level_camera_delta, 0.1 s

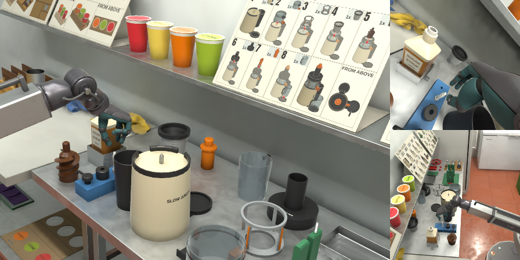R -206 571 1155, 0 100 0, 70 -1 71, 22, tips 15 29 122, 24 66 123, 6 66 123, -8 32 78, -18 32 70. Base. Camera 711, 2 41 91, 100 -6 0

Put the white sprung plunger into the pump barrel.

R500508501500500500500t500500500i500500500m500500500r500500499l500500501 B500500500
